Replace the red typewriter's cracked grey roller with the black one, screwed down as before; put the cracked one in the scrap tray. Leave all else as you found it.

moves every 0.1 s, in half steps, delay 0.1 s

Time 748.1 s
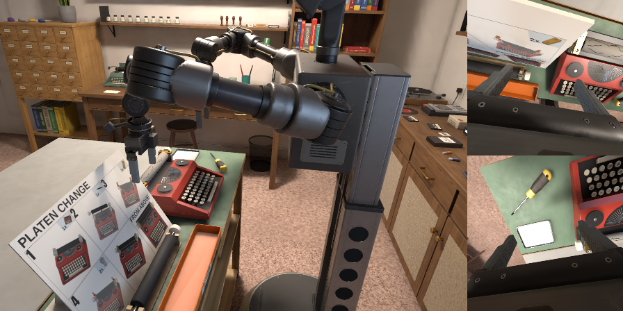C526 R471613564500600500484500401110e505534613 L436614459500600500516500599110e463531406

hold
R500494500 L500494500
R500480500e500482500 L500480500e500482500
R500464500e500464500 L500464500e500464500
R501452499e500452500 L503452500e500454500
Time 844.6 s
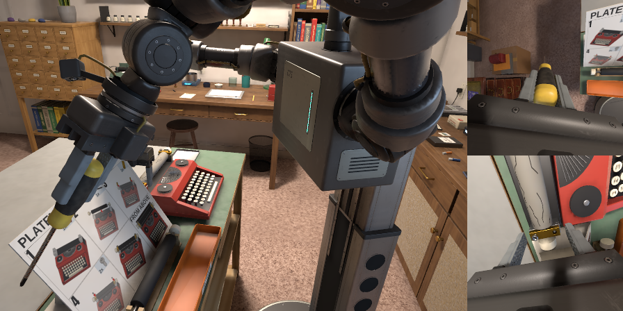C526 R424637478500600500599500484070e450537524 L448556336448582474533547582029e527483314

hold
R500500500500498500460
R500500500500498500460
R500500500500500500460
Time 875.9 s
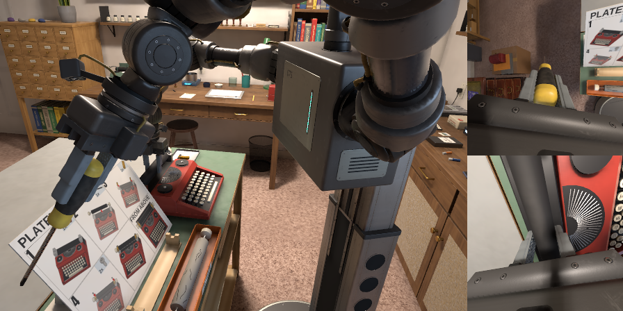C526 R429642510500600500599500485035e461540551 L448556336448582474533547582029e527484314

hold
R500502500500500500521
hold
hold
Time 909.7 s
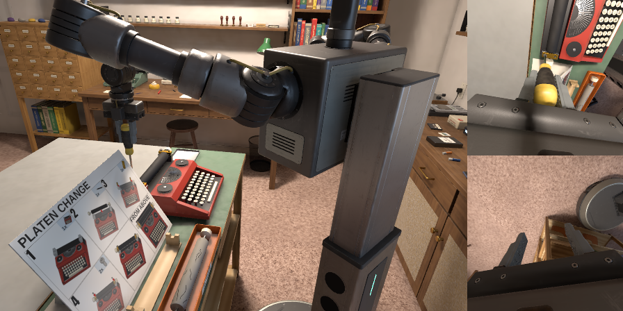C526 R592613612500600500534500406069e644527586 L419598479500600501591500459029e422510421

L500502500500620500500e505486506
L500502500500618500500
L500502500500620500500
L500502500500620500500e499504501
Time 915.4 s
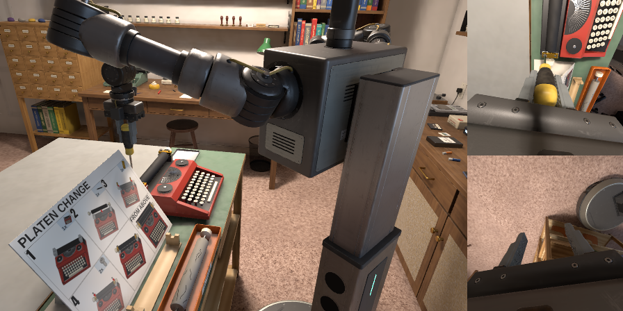C526 R592613612500600500534500406069e644527586 L420599479500600500591500459029e422510421

L499502499500620500500
L499502501500618500500e506486503
L499502501500618500500e501498501
L499502501500618500500
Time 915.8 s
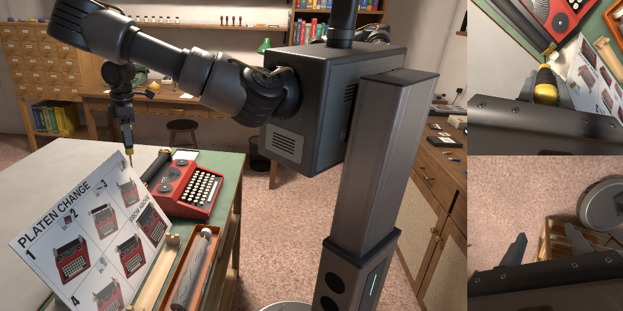C526 R592613612500600500534500406069e644528586 L419599479500600500528500404029e423508422

L499502501501618499500
L500502500501618499500
L500502500503618500500e496508496
L501502501501620499500
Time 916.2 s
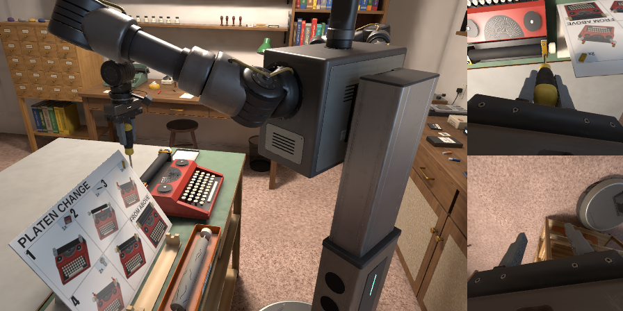C526 R592613612500600500534500406069e644528586 L419599479500600500445500416029e424507422

L499502501501620499500
L501502501501620499500
L501502501501618499500e497508497
L501502501500618500500
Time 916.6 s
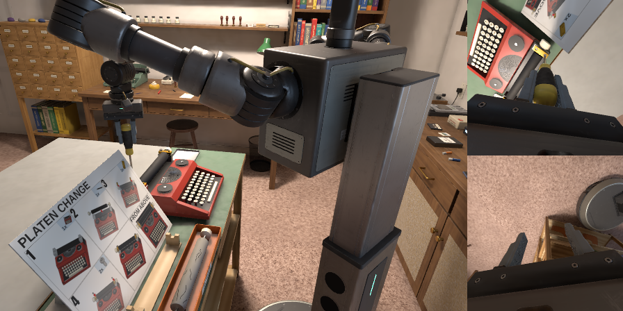C526 R592613612500600500534500406069e644528586 L419599479500600499400500499029e424508422

L500502500501620499500
L500502500501618499500
L500502500501618499500e497506497
L500500500501610499500
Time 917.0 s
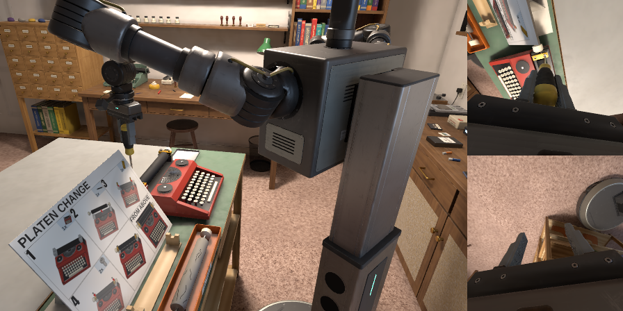C526 R592613612500600500534500406069e644528586 L419599479499600499434500575029e424507422

L500498500501572499500
L500492500
L501488501500504500500
L501488501500492500500
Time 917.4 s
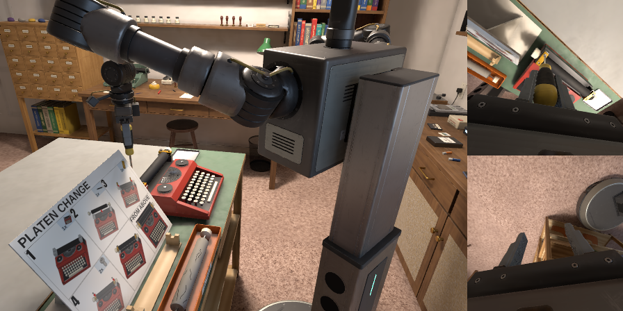C526 R592613612500600500534500406069e644527586 L419598479500600500471500596029e424507422

L500492500500452500500
L500496500500408500500
L499500499500386500500
L499500499500382500500e500502500
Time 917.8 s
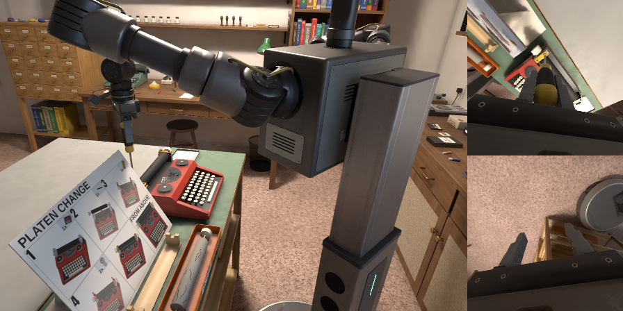C526 R592613612500600500534500406069e644527586 L420597479500600500433500574029e423509421

L500500500500380500500
L501498501500380500500
L501500499500382500500e496510498
L499500499500384500500
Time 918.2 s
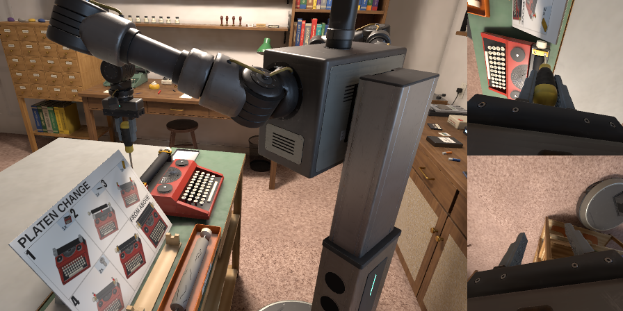C526 R592613612500600500534500406069e644528586 L419597480500600500400500507029e423510421

L499500499500382500500
L500500500500380500500e499504499
L500498500500380500500e504490502
L501498499500380500500
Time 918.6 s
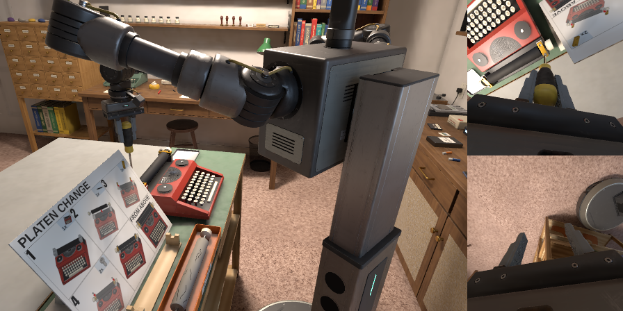C526 R592613612500600500534500406069e644528586 L419597479501600500437501422029e422511420

L501498499500382500500e499504499
L501500499500380500500
L500500500500380500500e503492503
L500500500499382499500
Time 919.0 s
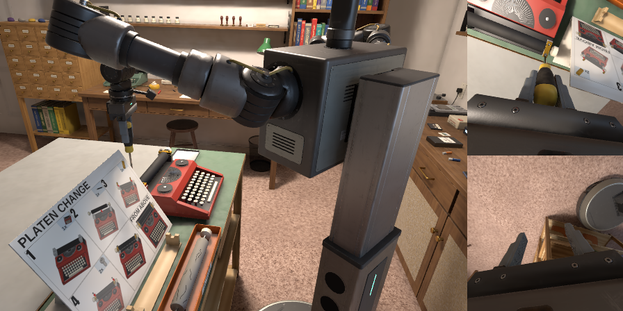C526 R592613612500600500534500406069e644528586 L419597479500600501518501402029e422511420

L500498500500380500500e501498504
L501500499500382500500
L501498499500382500500e501496501
L501500499499380499500e503492503
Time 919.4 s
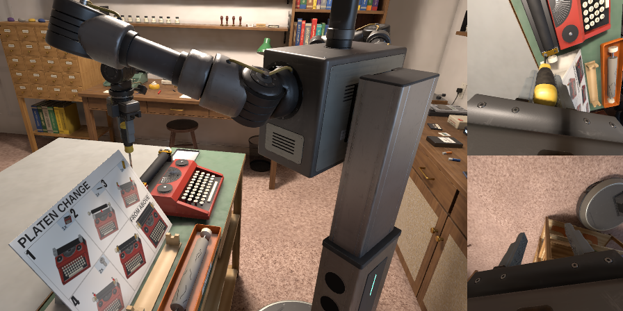C526 R592613612500600500534500406069e644527586 L419597479500600500587500451029e422511420

L500498500500382500500
L500500500500390500500
L500500500500430500500
L500500500500474500500e501496501
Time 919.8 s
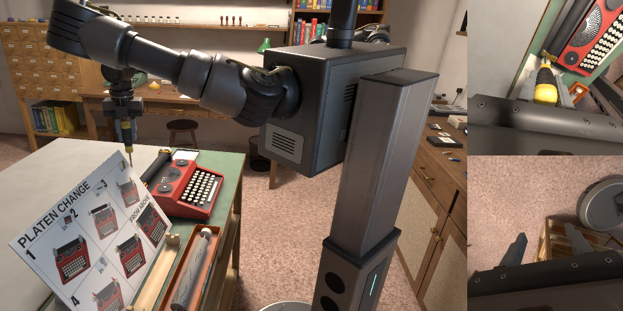C526 R592613612500600500534500406069e644528586 L419597479500600500598500522029e422512420

hold
L501498499500500500500
hold
L500504500
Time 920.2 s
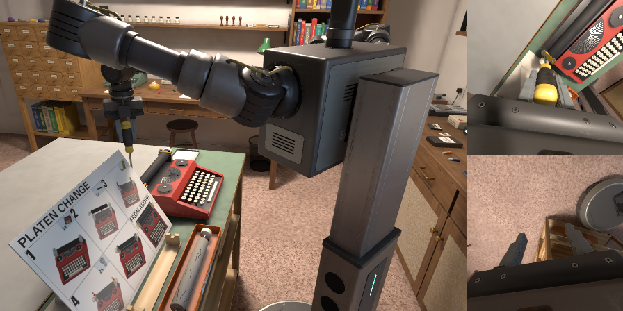C526 R592613612500600500534500406069e644527586 L419597479500600500594500533029e422511420

L500508500
L501510499
L501510499500506500500
L500506500500546500500
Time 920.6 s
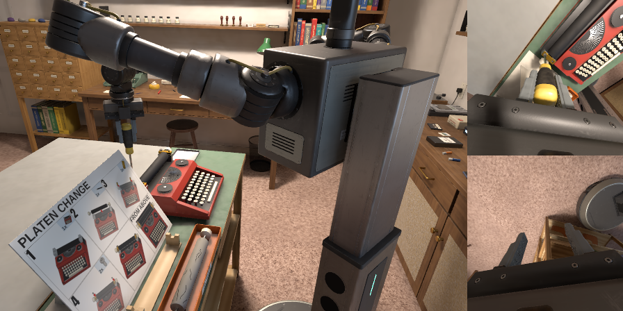C526 R592613612500600500534500406069e644527586 L420599479500600500594500533029e422512421

L500502500500592500500
L500502500500614500500e504488502
L500502500499618499500
L500502500499620499500
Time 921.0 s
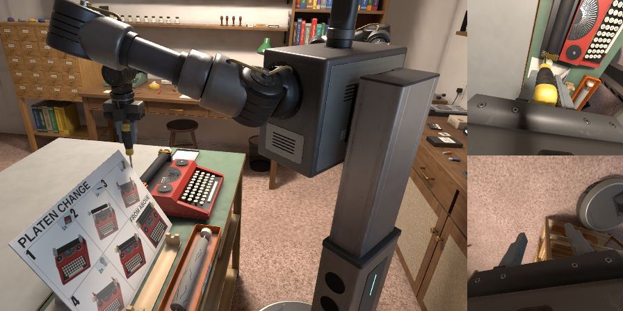C526 R592613612500600500534500406069e644527586 L420599479500600500595500469029e422510421

L500502500500618500500e504488502
L499502499501620499500
L500502500501618499500
L500502500500618500500
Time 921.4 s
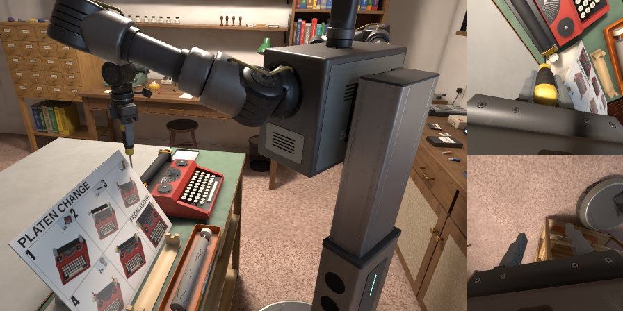C526 R592613612500600500534500406069e644527586 L419599479500600500547500412029e423509421

L500502500500618500500
L499502501500620500500
L499502501500618500500
L500502500500618500500e497508497
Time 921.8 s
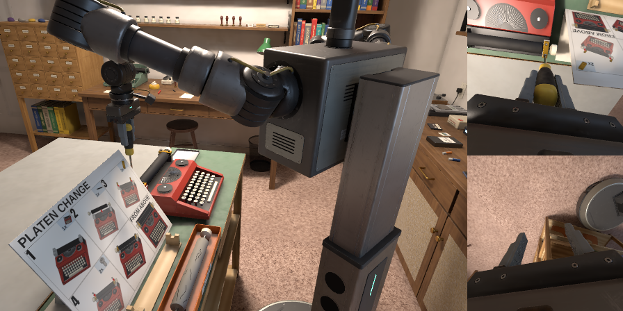C526 R592613612500600500534500406069e644527586 L419599479500600500464500407029e423507422

L500502500501620499500
L500502500501620499500
L500502500501618499500
L501502501500618500500e496508498
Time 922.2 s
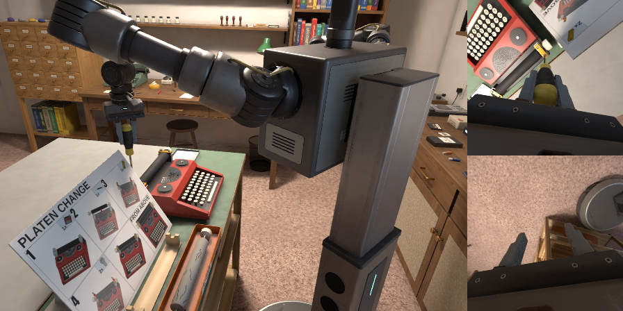C526 R592613612500600500534500406069e644527586 L419599479500600500403500477029e424507422

L501502501500620500500
L499502501500618497500
L500502500500620497500
L500502500501620499500e499504496
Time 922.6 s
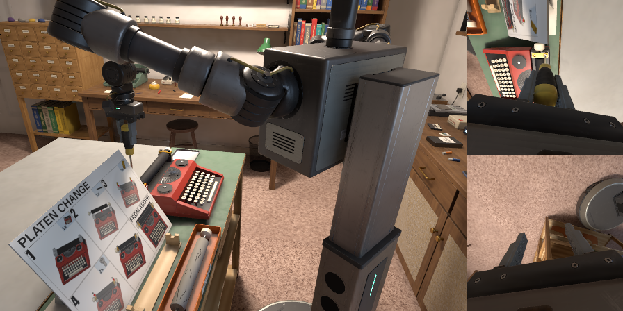C526 R592613612500600500534500406069e644527586 L419599479500600499420500559029e423507422

L501500499501610499500
L500498500501572499500
L500492500
L501488501
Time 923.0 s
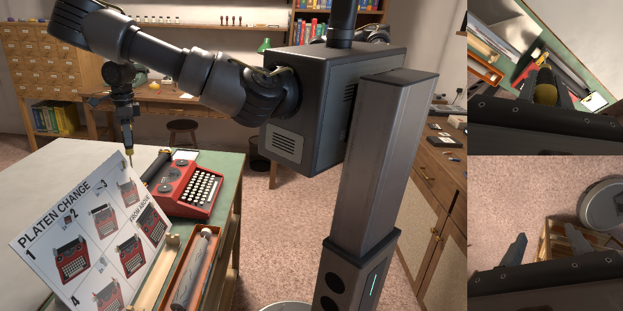C526 R592613612500600500534500406069e644528586 L419599479500600500471500596029e423508422

L501488501500492500500
L500492500500452500500
L500496500500408500500
L500500500500386500500
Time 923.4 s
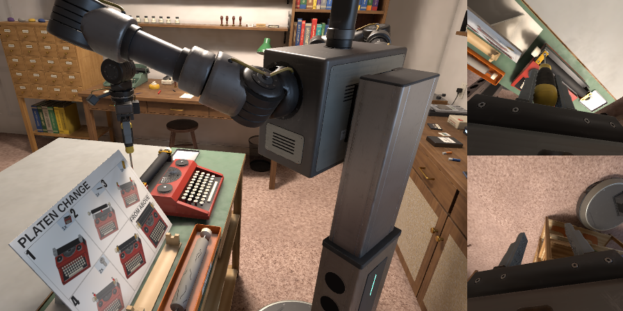C526 R592613612500600500534500406069e644527586 L420597479500600500450500587029e423508421

L499500499500382500500e500502503
L500500500500380500500
L500498500500380500500
L501500499500380500500
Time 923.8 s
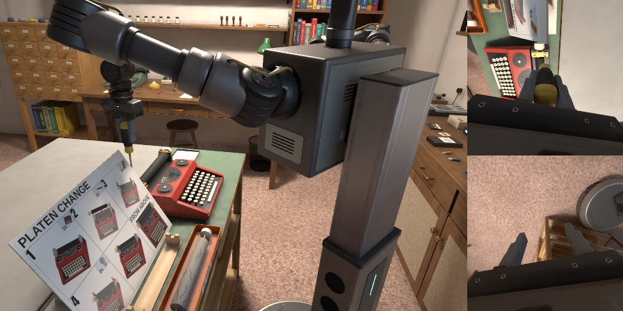C526 R592613612500600500534500406069e644528586 L419597479500600500402500518029e423510421

L499500499500382500500e497508500
L499500499500382500500
L500498500500382500500e501496501
L501500499500382500500e503492500
